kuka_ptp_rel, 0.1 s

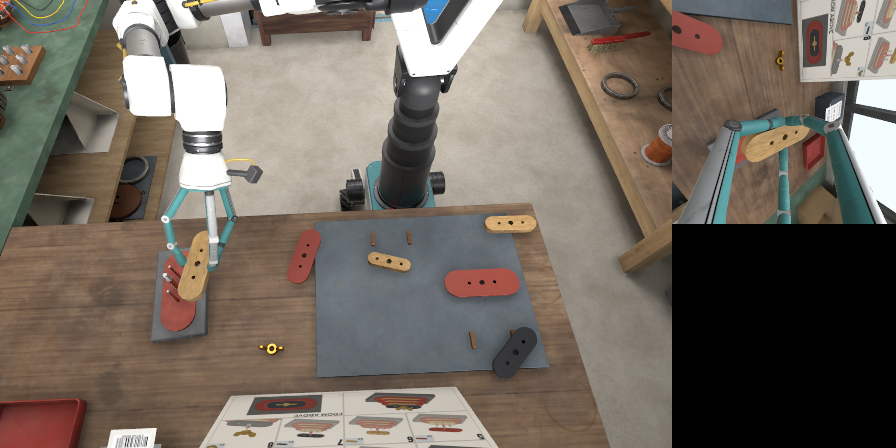R joints 132 106 -117 123 -113 71 -120, 487 -482 162, 61 -13 -79, 57 -61 54, 26, tips 0 -3 199, 4 4 200, -44 25 199. Torso joints 306. Base. Camera 800 -266 822, -49 1 -87, 8 100 -3

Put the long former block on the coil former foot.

PTP_REL {A1 -0.08, A2 1.90, A3 0.72, A4 -3.48, A5 2.89, A6 -0.83, A7 -7.46}
